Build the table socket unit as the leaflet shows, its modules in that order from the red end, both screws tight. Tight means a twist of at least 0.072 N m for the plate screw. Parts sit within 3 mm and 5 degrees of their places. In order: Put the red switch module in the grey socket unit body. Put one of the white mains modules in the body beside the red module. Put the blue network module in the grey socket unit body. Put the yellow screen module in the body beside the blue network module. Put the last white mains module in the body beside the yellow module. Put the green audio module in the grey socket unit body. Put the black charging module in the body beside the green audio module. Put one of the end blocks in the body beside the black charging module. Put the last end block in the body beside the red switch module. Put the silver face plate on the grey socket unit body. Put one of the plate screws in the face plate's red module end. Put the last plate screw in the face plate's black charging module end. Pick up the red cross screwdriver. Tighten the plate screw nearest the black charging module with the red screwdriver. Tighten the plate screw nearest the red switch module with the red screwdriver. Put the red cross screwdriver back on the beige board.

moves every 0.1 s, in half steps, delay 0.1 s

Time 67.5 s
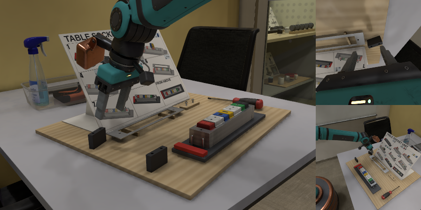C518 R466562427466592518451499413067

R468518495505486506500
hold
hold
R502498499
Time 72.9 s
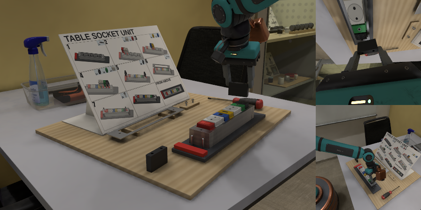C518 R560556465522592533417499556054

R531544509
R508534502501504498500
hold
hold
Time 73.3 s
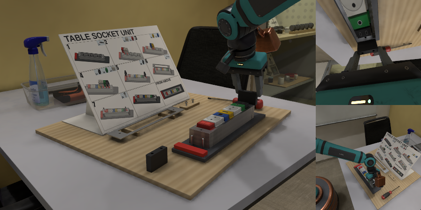C518 R566563467527591532423500564054

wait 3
R499498498
hold
R497498497
R499498498
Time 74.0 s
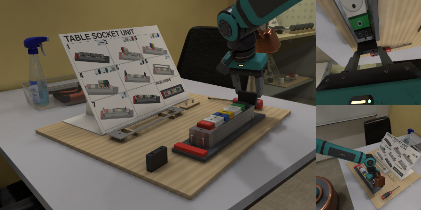C518 R566563467526591532423500564054

hold
hold
R499500496
R495506494
R495514494
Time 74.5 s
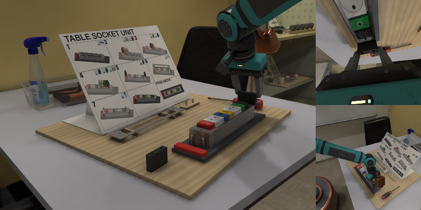C518 R566563467526591532423500564054

R497520495
R499516496
hold
hold
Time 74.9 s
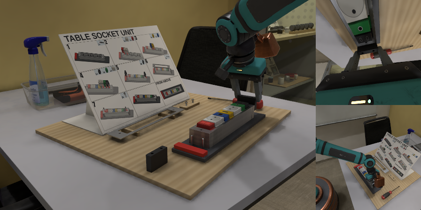C518 R565566466527591532423500564054

hold
R499508498
R499520498
R499526498
R499524498500500500515
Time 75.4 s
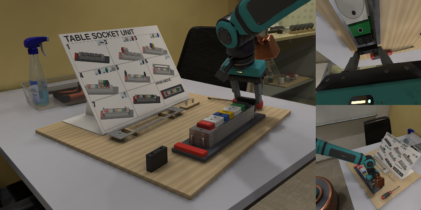C518 R565568466527591532423500564054

R499514498500500500511
R499506498
hold
hold
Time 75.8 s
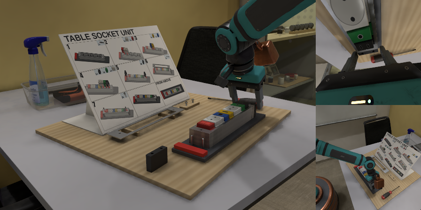C518 R565572466527591532423500564065

hold
R501472498
R496450493500498500500
R477434472496484501500
R454444445489468501500
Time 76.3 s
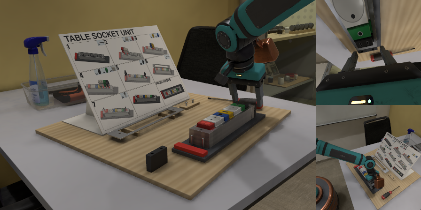C518 R565568466526591532423500563065

R430462421487452502500
R418484405485444502500
R409496398486438504500
R408502396486436504504
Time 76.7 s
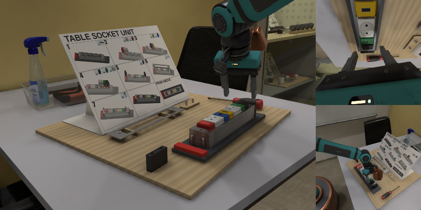C518 R555561454518593531410503542065

R408502394488436505500
R408502394491436503497
R408500394494436505500
R408500396496434507500
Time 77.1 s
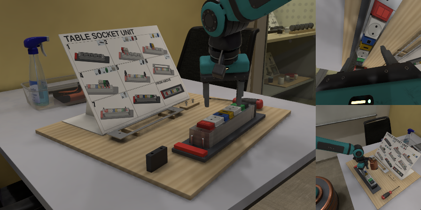C518 R538561436505596529400504504066

R408500394498434508500
R408500394498434508500
R406498393502436507500
R408500394504436507500
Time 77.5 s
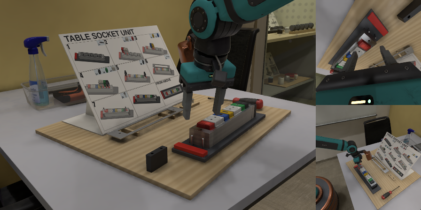C518 R522562417491596527406501465066

R410500396506436508500
R416502404506440508500
R431510430506454508500
R452522457505472506500
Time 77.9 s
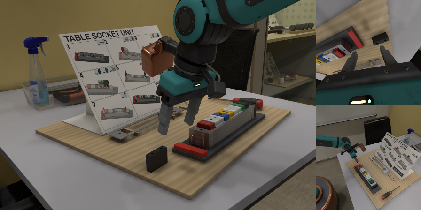C518 R506562399478595524427500432066

R477520481501486504500
hold
hold
R501498498
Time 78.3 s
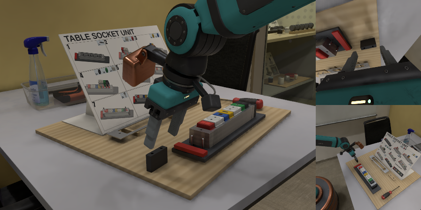C518 R500565394473594523436500423066

hold
R500500500
R494516505
R491536508
R491550508
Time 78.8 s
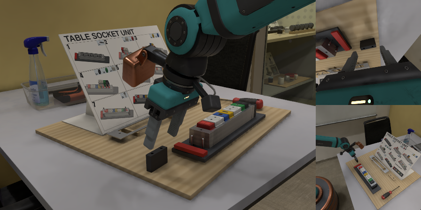C518 R500566394472593522436500423066

R494548507
R498530501
hold
hold
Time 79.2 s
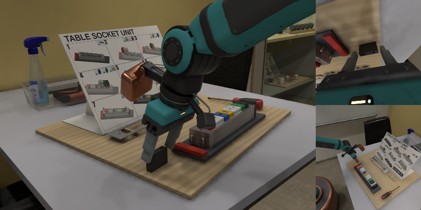C518 R498574396473594522436500423066

R502496499500500500460
R502498499500500500460
R502498499500500500460
R501498498502500501490
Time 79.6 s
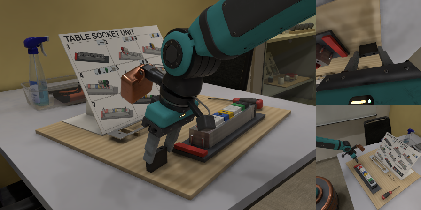C518 R498575395473594522436500423055

R500498500500500500490
R500498500500500500490
hold
hold
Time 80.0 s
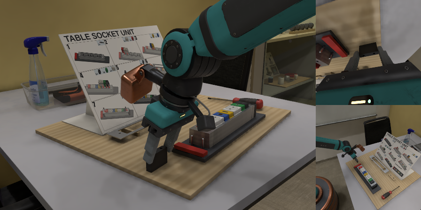C518 R498575395473594522436500423054

hold
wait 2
R502474499
R502448499
R504414499500504500500
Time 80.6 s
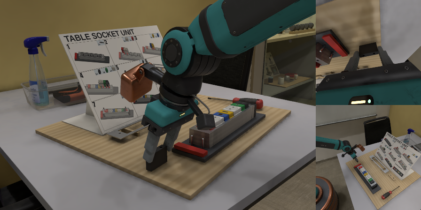C518 R498573396473594522436500423054

R506400502500510500500
R516412511499530498500
R525440520497552497500
R532472526497566497500
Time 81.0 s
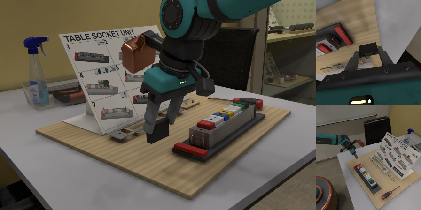C518 R499559396474594524431500427054

R536486527499570498500
R536494525501572498500
R536496525501572498500
R537498523501572498500
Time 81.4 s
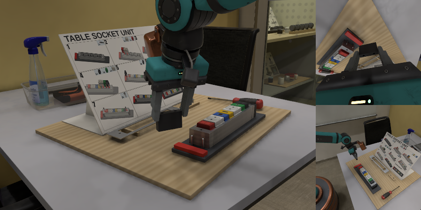C518 R506555401488594531406499467054

R537500523501572498500
R537500523501572498500
R537500523501572498500
R535498523502572499500
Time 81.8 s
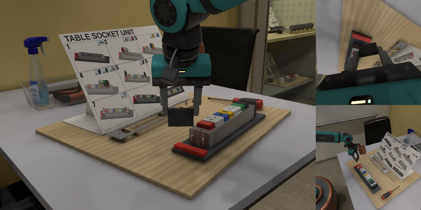C518 R512555406503595532401500510054

R536500521502572499500
R536510521502570499500
R534522518503564497500
R523538513503544497500
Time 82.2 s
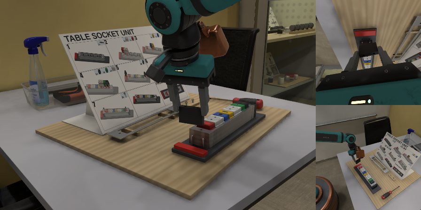C518 R518556410517594529414499552054

R513544506503522497500
R504534499
hold
hold
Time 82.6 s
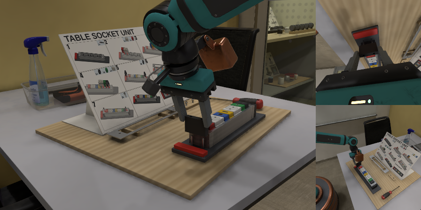C518 R520563411523593528423500564054

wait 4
R504496501
hold
hold
R501498498
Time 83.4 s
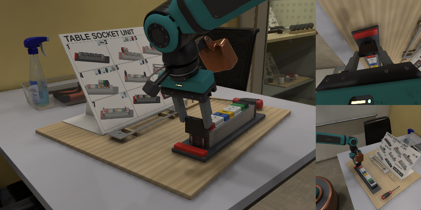C518 R520563411523593528423500564054

hold
hold
R504502501
R505508504499502502500
R503516503
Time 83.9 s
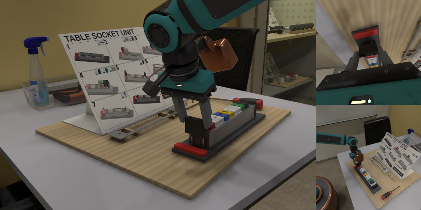C518 R520563411523593528423500564054

R502520501
R501516498
hold
R501500498500500500500
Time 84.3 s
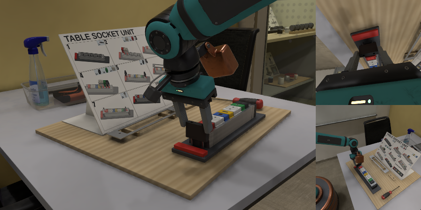C518 R520567412522594527423500564054

hold
hold
R501508498
R501518498
R501524498
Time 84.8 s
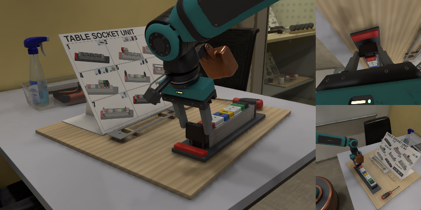C518 R520567412523593527423500564054

R502524499500500500515
R502514499500500500511
R501506498
hold
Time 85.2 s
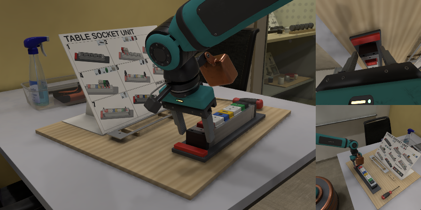C518 R521572412523593528423500564065

hold
hold
R502476499
R499454502499500502500
R486436519496500505500
